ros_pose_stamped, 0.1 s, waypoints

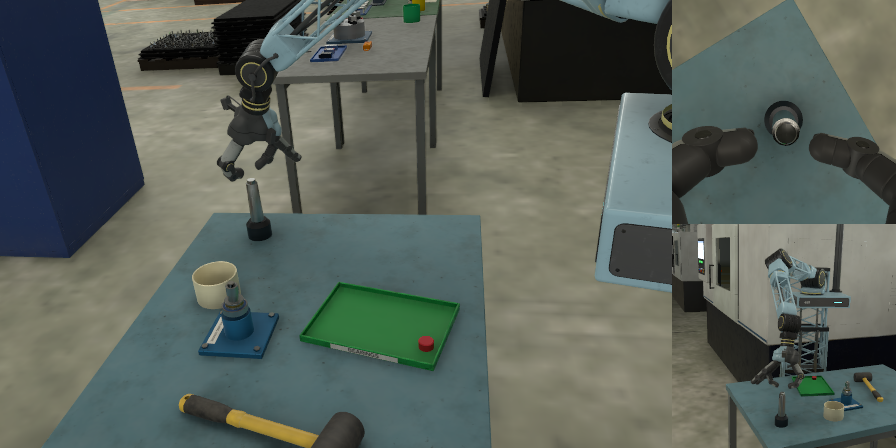R 943 -324 1025, 33 -12 -94, -34 -94 0, 38, tips 0 -32 158, 30 125 157, 0 29 160, -30 122 159. Camera 170 774 1591, 40 -78 -48, -91 -41 -9
pose: {position: {x: 0.9431, y: -0.3240, z: 1.0251}, orientation: {x: 0.969, y: -0.169, z: 0.176, w: 0.032}}
gripper: {position: 0.0380}
thumb: {thumb_x: 0.0000, thumb_y: -0.0321, thumb_z: 0.1578}
index: {index_x: 0.0303, index_y: 0.1248, index_z: 0.1567}
middle: {middle_x: 0.0000, middle_y: 0.0292, middle_z: 0.1599}
ring: {ring_x: -0.0303, ring_y: 0.1224, ring_z: 0.1591}

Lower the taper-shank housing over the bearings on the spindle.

pose: {position: {x: 0.9450, y: -0.3268, z: 0.9675}, orientation: {x: 0.970, y: -0.167, z: 0.176, w: 0.029}}
gripper: {position: 0.0381}
thumb: {thumb_x: 0.0000, thumb_y: -0.0320, thumb_z: 0.1579}
index: {index_x: 0.0303, index_y: 0.1248, index_z: 0.1566}
middle: {middle_x: 0.0000, middle_y: 0.0296, middle_z: 0.1596}
ring: {ring_x: -0.0303, ring_y: 0.1256, ring_z: 0.1560}
